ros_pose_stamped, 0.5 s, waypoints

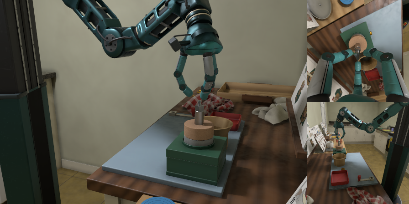R 508 -325 229, 1 1 -100, -25 97 0, 34, tips 0 -25 152, 22 13 152, -22 13 152. Base. Camera 411 -966 380, -3 96 -27, 100 2 -2
pose: {position: {x: 0.5081, y: -0.3250, z: 0.2292}, orientation: {x: -0.123, y: 0.992, z: 0.003, w: 0.006}}
gripper: {position: 0.0337}
thumb: {thumb_x: 0.0000, thumb_y: -0.0248, thumb_z: 0.1524}
index: {index_x: 0.0217, index_y: 0.0125, index_z: 0.1521}
middle: {middle_x: -0.0222, middle_y: 0.0128, middle_z: 0.1524}
base: {forward: 0.0000, left: 0.0000, turn_left: 0.000}

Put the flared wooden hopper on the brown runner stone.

pose: {position: {x: 0.5033, y: -0.2933, z: 0.2285}, orientation: {x: -0.157, y: 0.977, z: -0.077, w: 0.125}}
gripper: {position: 0.0200}
thumb: {thumb_x: 0.0000, thumb_y: -0.0196, thumb_z: 0.1518}
index: {index_x: 0.0168, index_y: 0.0100, index_z: 0.1510}
middle: {middle_x: -0.0165, middle_y: 0.0092, middle_z: 0.1504}
base: {forward: 0.0001, left: 0.0000, turn_left: -0.001}
